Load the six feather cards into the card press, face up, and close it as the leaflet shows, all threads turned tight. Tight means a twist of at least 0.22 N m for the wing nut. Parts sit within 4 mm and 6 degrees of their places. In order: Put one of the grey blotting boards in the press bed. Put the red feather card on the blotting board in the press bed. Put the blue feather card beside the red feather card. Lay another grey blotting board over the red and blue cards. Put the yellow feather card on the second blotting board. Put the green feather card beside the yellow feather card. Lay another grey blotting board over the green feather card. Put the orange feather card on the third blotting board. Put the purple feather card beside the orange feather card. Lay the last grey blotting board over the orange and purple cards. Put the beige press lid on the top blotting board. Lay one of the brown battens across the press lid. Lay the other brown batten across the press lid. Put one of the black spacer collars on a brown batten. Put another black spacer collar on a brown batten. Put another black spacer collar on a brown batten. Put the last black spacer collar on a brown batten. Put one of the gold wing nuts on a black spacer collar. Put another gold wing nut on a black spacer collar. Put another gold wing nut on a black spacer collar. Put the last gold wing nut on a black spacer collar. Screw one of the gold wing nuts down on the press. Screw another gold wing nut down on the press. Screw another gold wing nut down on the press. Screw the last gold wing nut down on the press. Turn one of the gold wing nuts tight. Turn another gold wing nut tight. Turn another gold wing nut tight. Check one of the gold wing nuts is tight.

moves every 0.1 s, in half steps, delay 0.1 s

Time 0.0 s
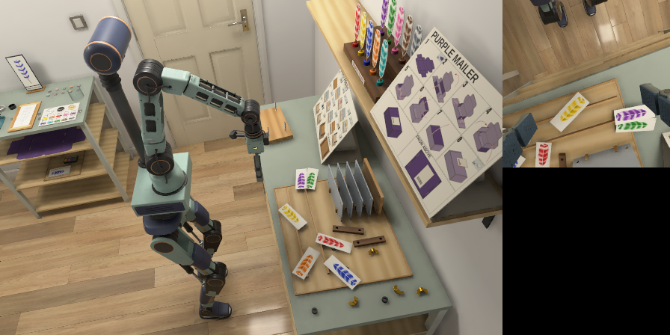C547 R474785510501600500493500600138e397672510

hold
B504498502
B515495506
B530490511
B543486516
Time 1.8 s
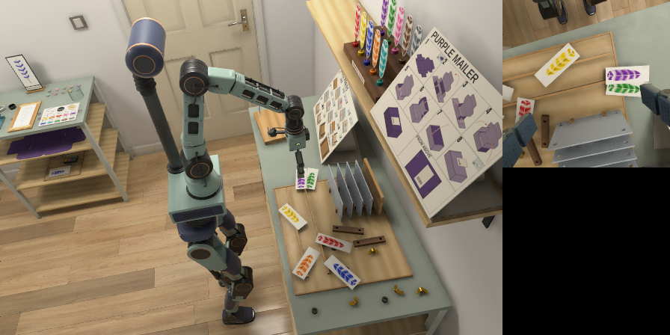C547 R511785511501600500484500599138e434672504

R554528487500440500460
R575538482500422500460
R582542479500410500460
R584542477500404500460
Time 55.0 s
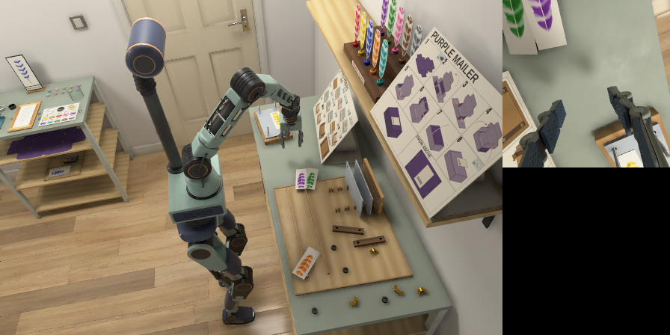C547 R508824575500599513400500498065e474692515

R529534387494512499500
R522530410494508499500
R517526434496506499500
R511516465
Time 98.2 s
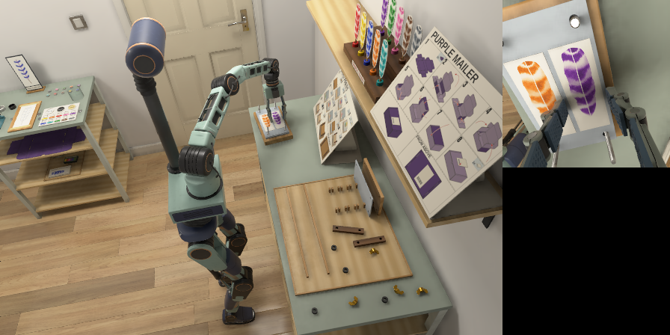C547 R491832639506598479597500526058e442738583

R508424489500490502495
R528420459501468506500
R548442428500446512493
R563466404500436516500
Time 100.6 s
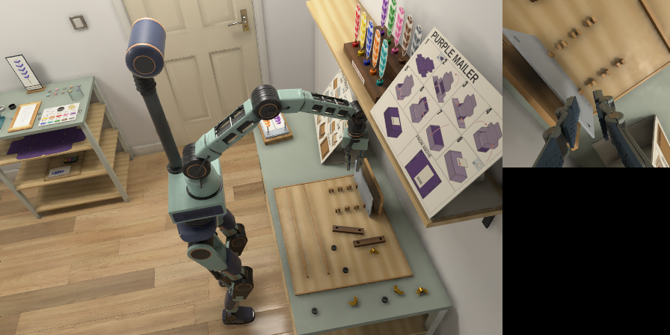C547 R571807519501600498402502517024e489706506

R543496435502458500500
R521498466500478500500
R505500491500494498500
hold
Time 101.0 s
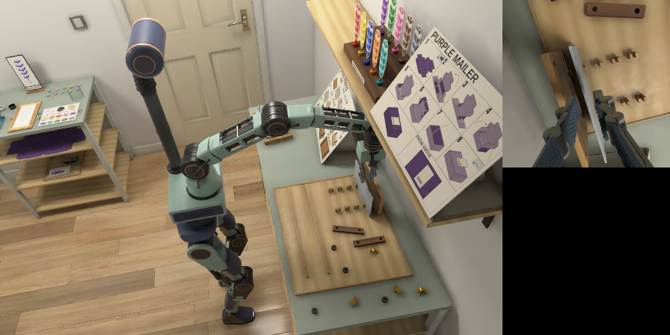C547 R580806505500600500401500487024e495715497

hold
R502530502498500500500
R502558502
R502568500
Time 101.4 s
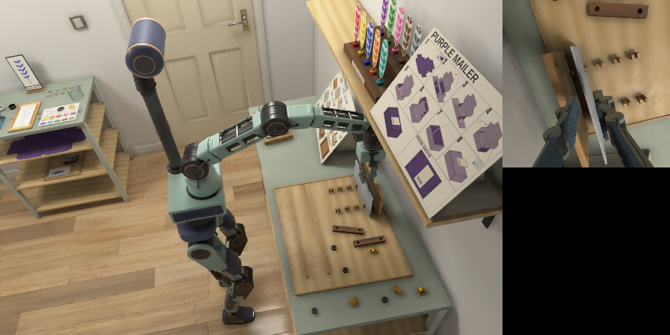C547 R580808505501600500401501486024e495715497

R502554498
R500532500
hold
hold
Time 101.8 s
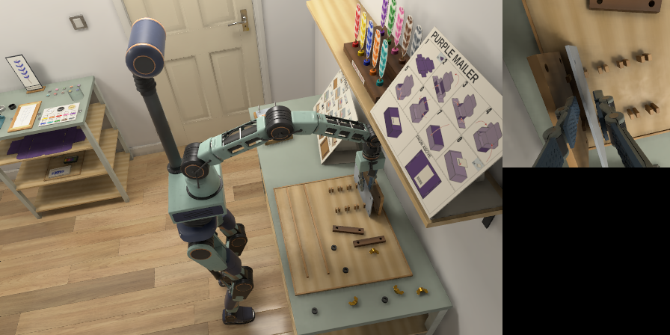C547 R580819505501600499401501486024e497720498

R500500500500500500476
hold
hold
hold
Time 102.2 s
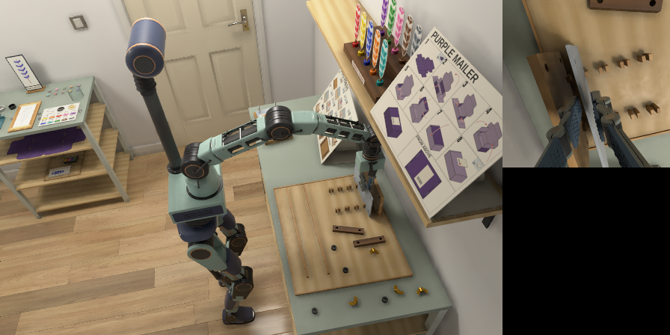C547 R580820505501600499401501486012e497720498

hold
hold
hold
hold
R496460499
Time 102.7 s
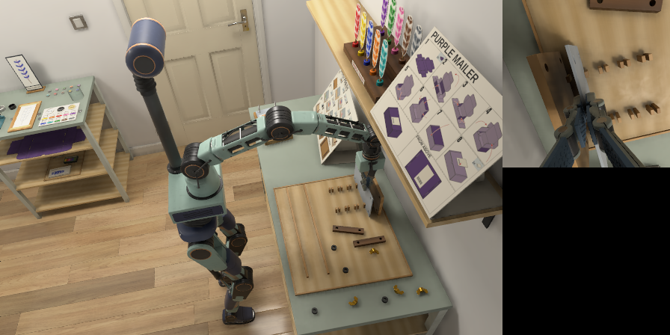C547 R580820505501600499401501486003e497720498

R484426498
R443428492
R401454489500496502500
R383462500500476502500
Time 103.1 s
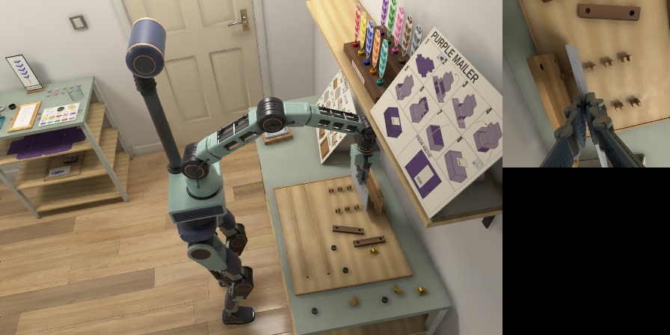C547 R572808504502600499401501486003e491709497

R384464523500452502500
R402466555499440504500
R420470586499436504500
R434480602499434504500
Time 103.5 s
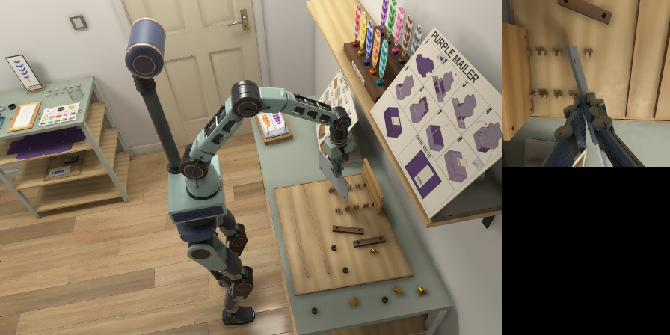C547 R549800512502600499412501453003e473690496

R433488610500434502500
R433494606500436500500
R433496610500434498500
R435498608502436484500
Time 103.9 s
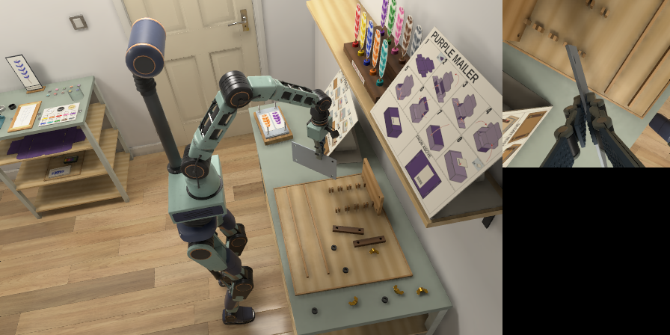C547 R534797535502600499446500416003e465684501

R435500606504436468500
R435498606501436460500
R437498609498438455500
R440500603494442457500
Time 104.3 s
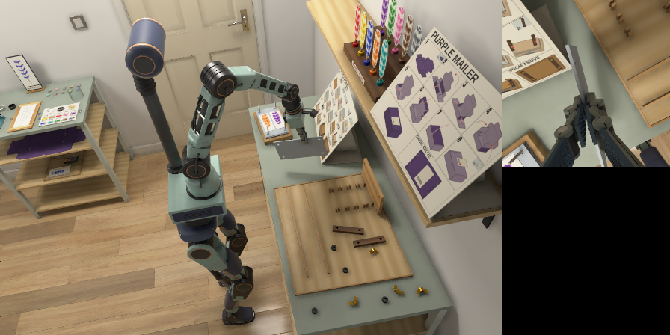C547 R520797559526596505493507400003e453678507

R440500599489444458500
R443498595485448458500
R443498597482450455500
R442496599478452455500
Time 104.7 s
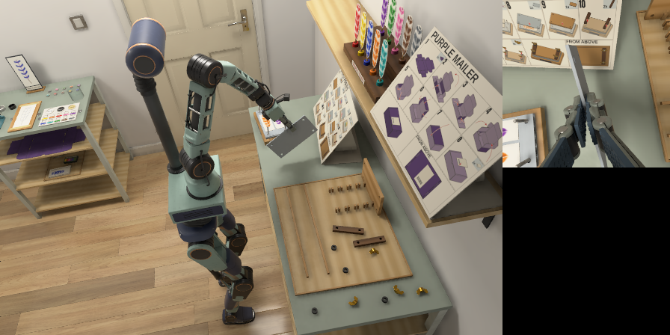C547 R507797581553584512534492406003e441675517

R442496605472452450500
R439496609469454447500
R434498614465456445500
R435504610463462445500
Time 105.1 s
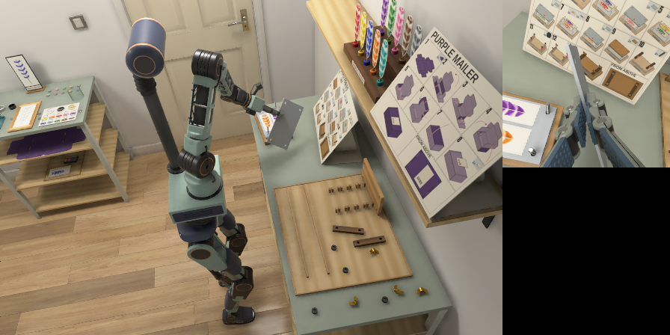C547 R493797604576563518554456428003e440681536

R433512608459464442500
R438526601455470444500
R441540597453476443500
R446560590453480441500
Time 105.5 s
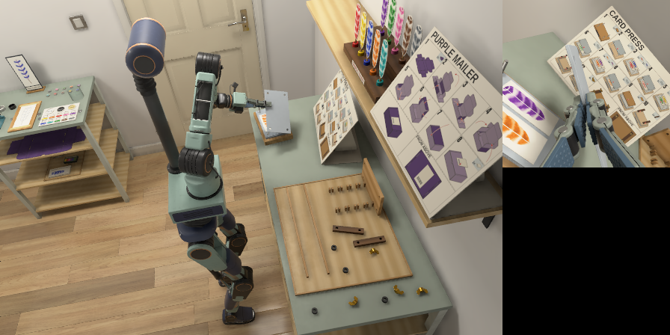C547 R479801628592533523540416463003e434700564

R452580574451486443500
R465584554458490452500
R482574530472494468500
R496552512484496484500
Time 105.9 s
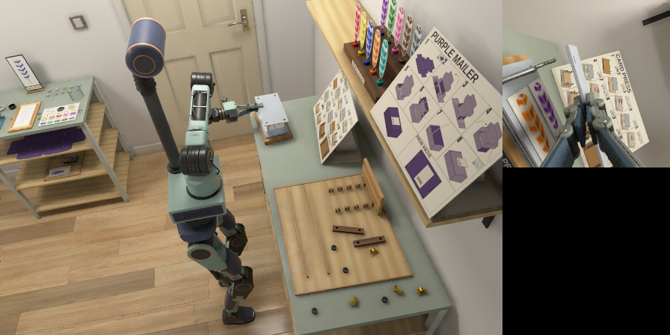C547 R469818642597503525505400495003e418734586

R504522503
R504504499498500500500
R502500498
hold
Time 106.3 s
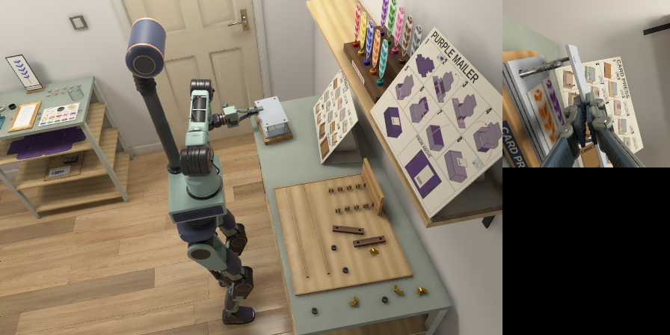C547 R469822643597500526500400500003e415744588

hold
R500504498502500500500
R498508498502500498500
R498512500
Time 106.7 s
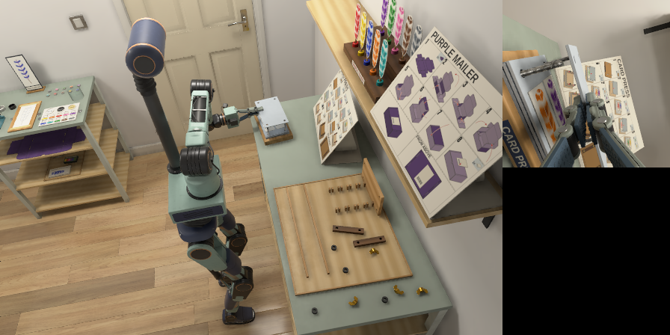C547 R469823643597500525500400500003e415744588

R498512500
R500510500
R502510500
R500510500
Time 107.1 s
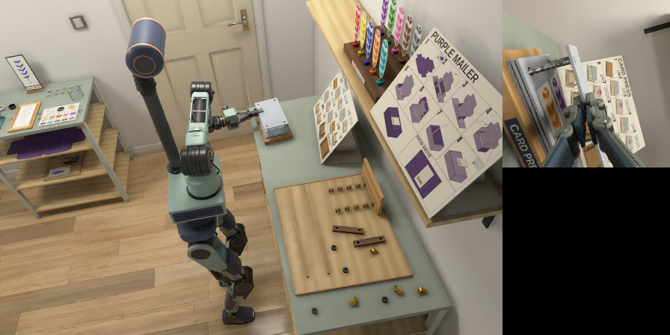C547 R468825643597499525499400499003e414747588

R500508500
R500504500
hold
hold
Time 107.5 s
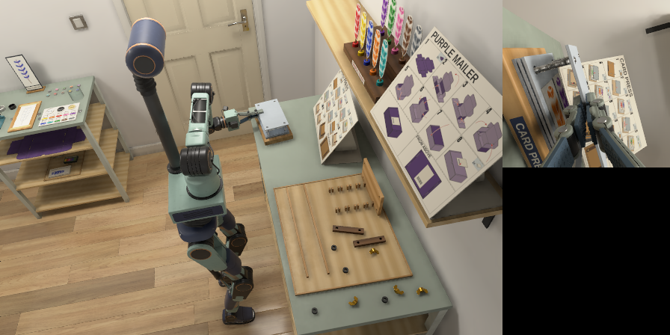C547 R468827643597499526499400499003e414749589

R500514500499500506500
R500526500498500512500
R500530500496500514500
R500526500496500514500
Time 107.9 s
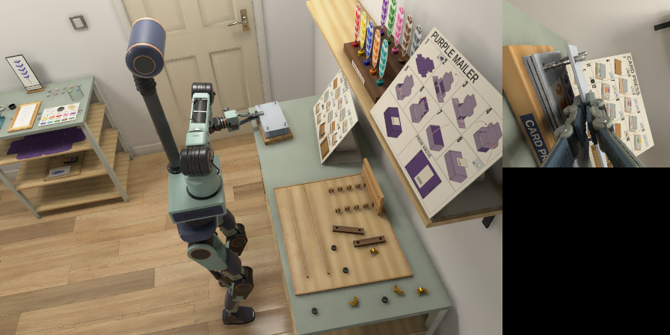C547 R469831643597505525505400500003e415749589

R500514500
R500504500500500502510
R500496500500500500503
R502492500500500500508
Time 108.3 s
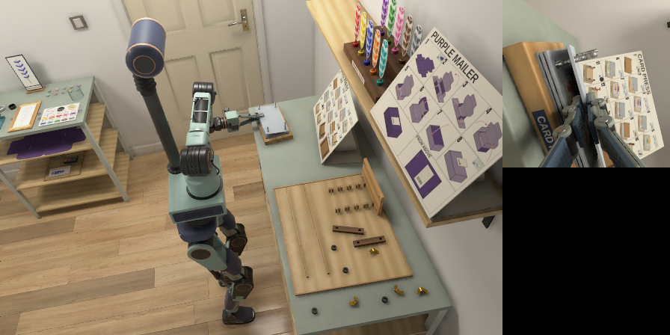C547 R469833643596509526509400502010e416748589

R502496500
hold
hold
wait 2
R481498493
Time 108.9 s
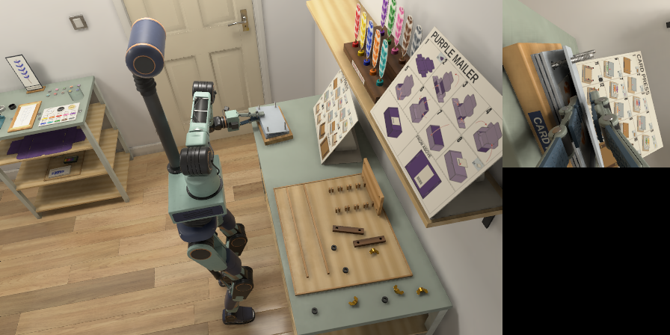C547 R469832643596510526510400502014e416747588

R461496489
R451494487e484498500
R457494488
R475498493
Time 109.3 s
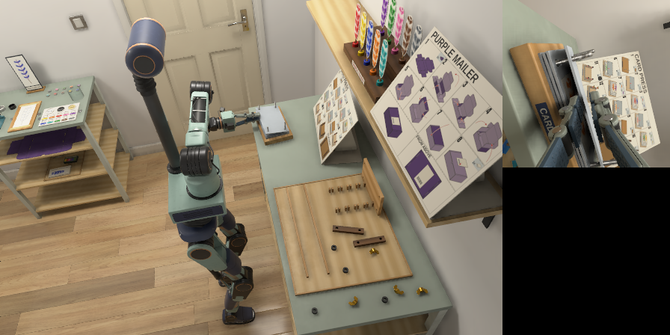C547 R462831641596510526510400502014e414746588

hold
hold
hold
R514464488517502512500
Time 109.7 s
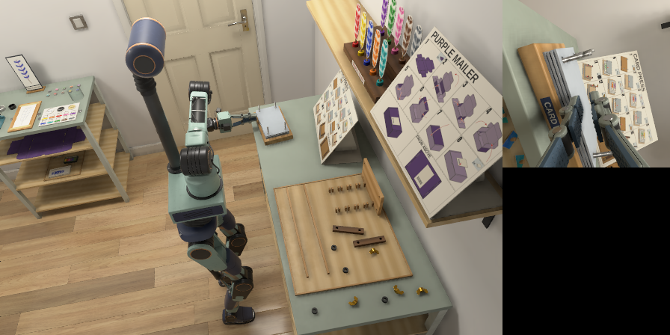C547 R459831640596510526510400502014e412746588

R528428471533506527504
R544408455542510536500
R554406447547514539506
R565412436549518541500
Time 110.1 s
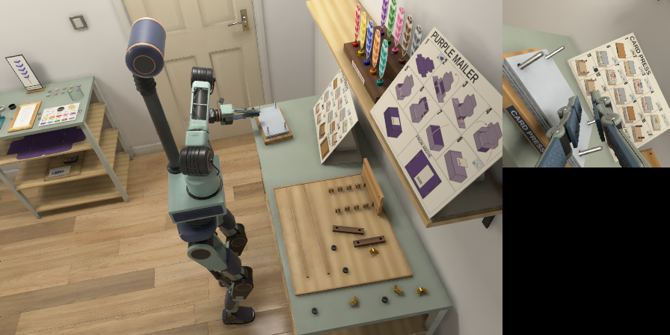C547 R466816633594523525529407477019e420726583

R572424427547520541500e574374403
R582442418547522539500
R586460415545526538504
R586478413543528538500
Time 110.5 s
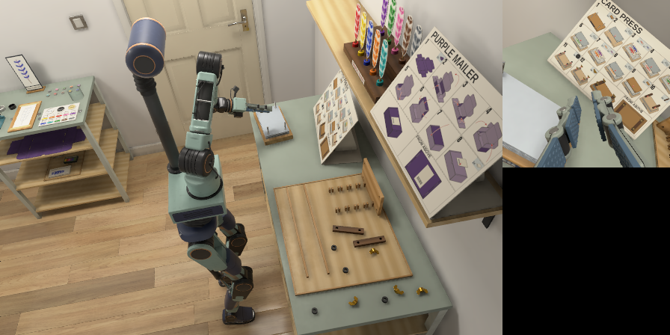C547 R482801617588542524548435441021e435698562

R587490411543530538500
R591498409541534538500
R591500407539536540504
R589502407537538537500
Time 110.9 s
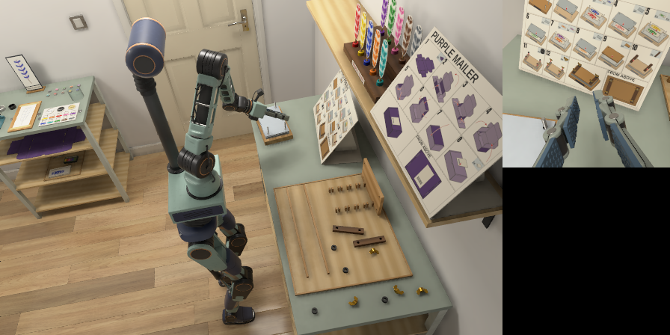C547 R502799597578559521544472415025e443684539

R589502407535540537500
R589502409533542537500
R587502411532544535504
R582502416526542532500
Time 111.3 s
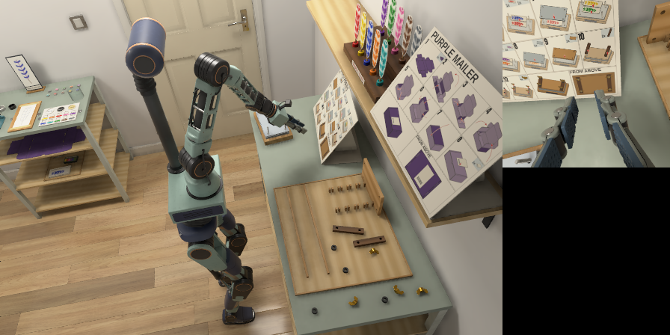C547 R522799577565574517518507402029e446678522

R570500429522536529500
R570500431521538527500e541508453
R570500431519540525500e556516441
R573502425519542527500
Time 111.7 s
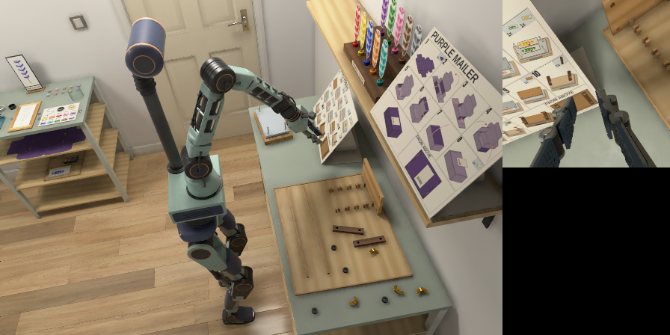C547 R538799560552584513485524404032e451678513

R575502419518546529500
R585502410516552530500
R587502409514554530500
R587504411514556530500
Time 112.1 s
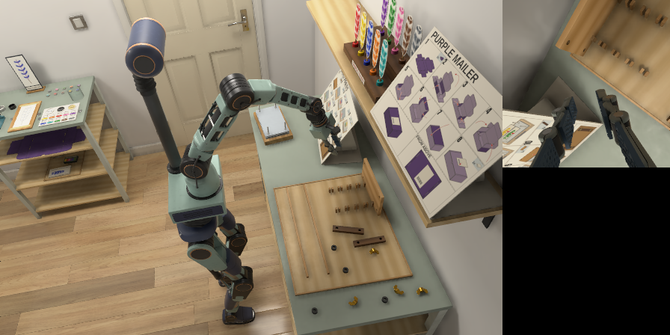C547 R556800541536593509446528421032e466685498

R587506411510556528500
R589510409506558527500
R584514416503554525500
R579516424501550522500
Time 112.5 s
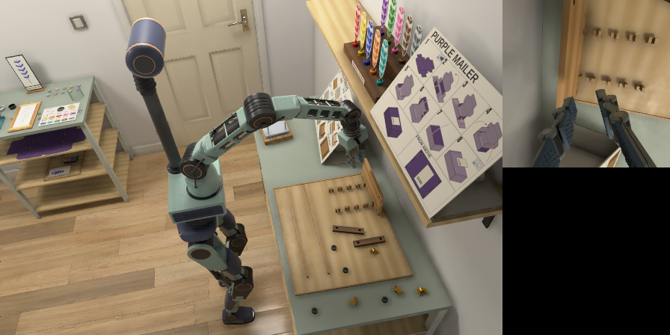C547 R575801521517598504413517454032e483699491

R570518433500546518500
R558518443496538514500
R538514461497526510500
R519506482497512504500
